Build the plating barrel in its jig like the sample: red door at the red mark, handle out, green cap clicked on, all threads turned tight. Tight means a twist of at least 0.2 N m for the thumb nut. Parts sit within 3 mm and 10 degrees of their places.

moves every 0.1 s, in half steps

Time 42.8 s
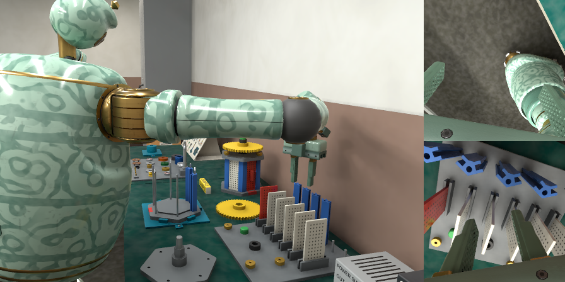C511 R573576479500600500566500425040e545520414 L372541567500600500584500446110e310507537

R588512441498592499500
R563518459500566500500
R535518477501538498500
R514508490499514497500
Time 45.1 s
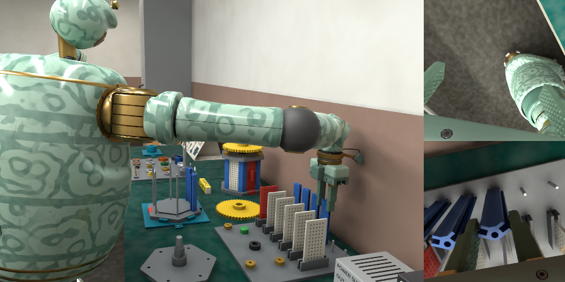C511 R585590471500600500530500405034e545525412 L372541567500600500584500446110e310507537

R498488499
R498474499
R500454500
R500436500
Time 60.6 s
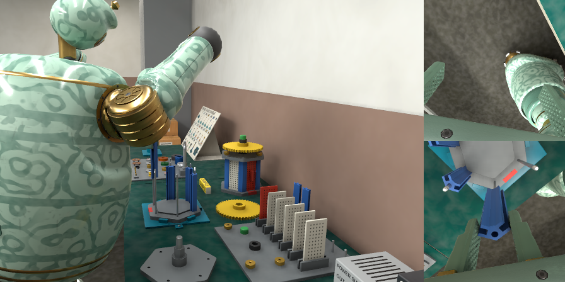C511 R453563530499600501475501403034e497480479 L372542567500600500584500446110e310507537

R498580499e495534523
R500578500e491532523
R500574500
R498566499500500500500
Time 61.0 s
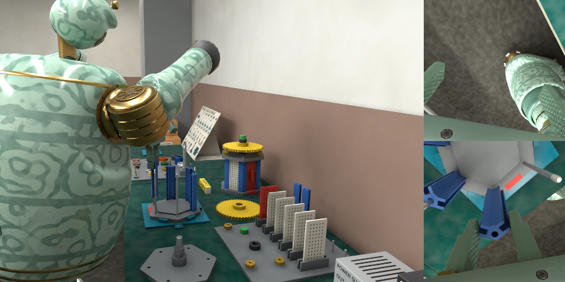C511 R453580530499600501475501403034e496488484 L372541567500600500584500446110e310507537

R498550499
R498530499
R498512499
hold
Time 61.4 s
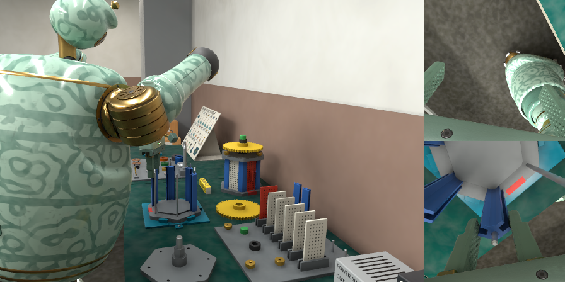C511 R453586530499600501475501403034e496493486 L372541567500600500584500446110e310507537

hold
R498498499500500500512
hold
hold
R500498500
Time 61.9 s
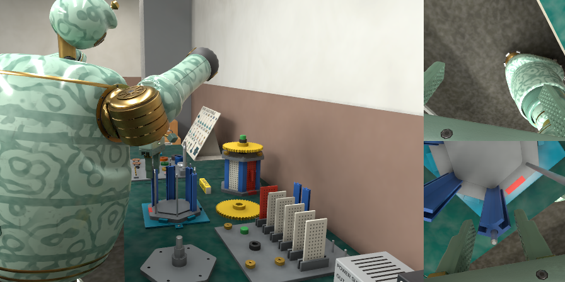C511 R452586530499600501475501403046e495493486 L372542567500600500584500446110e310507537

hold
R500488500
R500474500
R501454498
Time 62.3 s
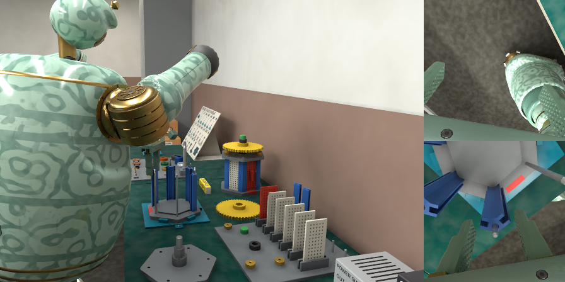C511 R453582530499600501475501403046e496491485 L372542567500600500584500446110e310507537

R509438496500498500500
R531440491500494500500
R556450485499492502494
R587470476499490502500
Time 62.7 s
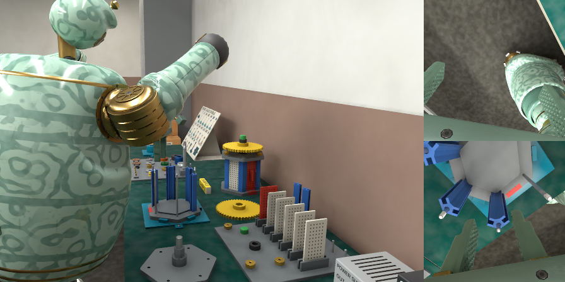C511 R462570528498600501479501402040e502485479 L372542567500600500584500446110e310507537

R610488469500486500500
R622498467498484499500
R626500467498484499500
R627502466499484497500
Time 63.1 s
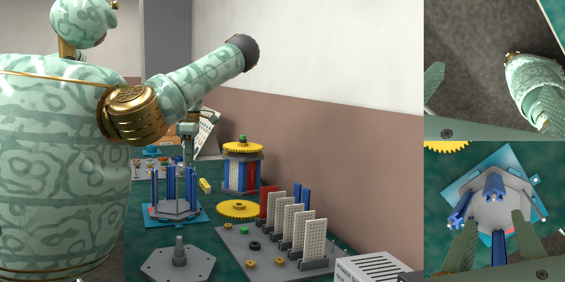C511 R488570520498600502491501400040e521486465 L372542567500600500584500446110e310507537

R628504464499484497500
R628506464498484499500
R629508467498484499500
R626510467499484497500e548542431
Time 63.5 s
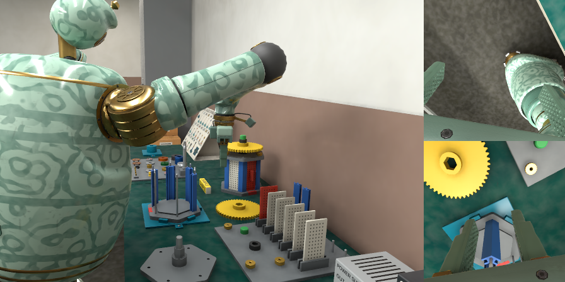C511 R516571513499600501503501400040e534492448 L372541567500600500584500446110e310507537

R627510466499484497500e542548436
R630512465499484497500
R627512466499484497500
R626512467499484497500
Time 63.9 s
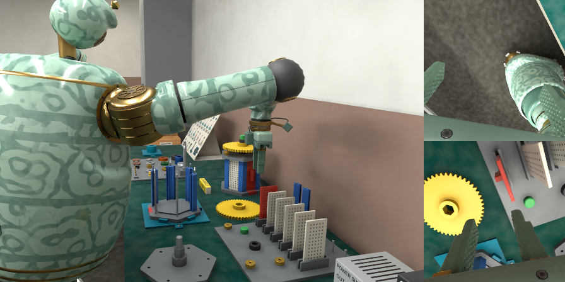C511 R544574504499600501516501401040e541502435 L372541567500600500584500446110e310507537

R626512467501484498500
R627512466501484498500
R622512467499486497500
R593518475499490497500
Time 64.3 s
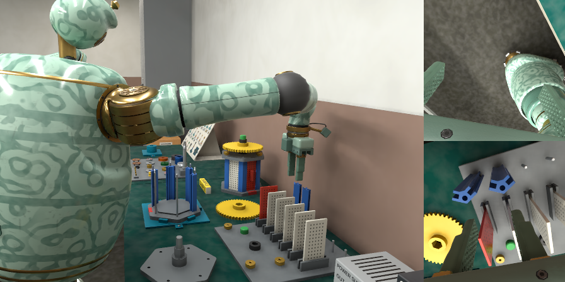C511 R571577496500600501526501404040e544509431 L372541567500600500584500446110e310507537

R561522486499492497500
R530516493
hold
hold
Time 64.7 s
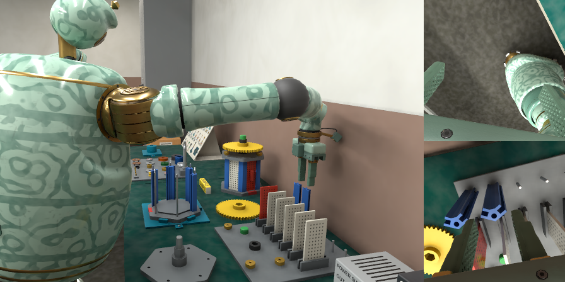C511 R576580495500600500529500404040e544512432 L372541567500600500584500446110e310507537

hold
R502498501500500500500
hold
R500506500
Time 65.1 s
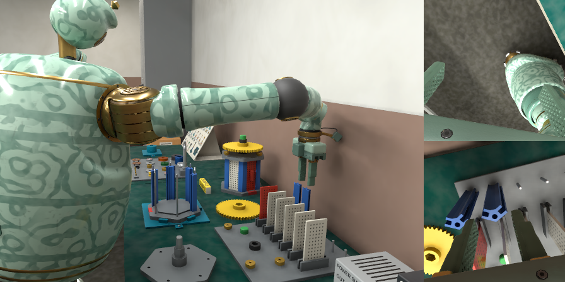C511 R577580495500600500529500404040e544512432 L372541567500600500584500446110e310507537

R498516499500498500500
R500526500
R500532500
R500532500
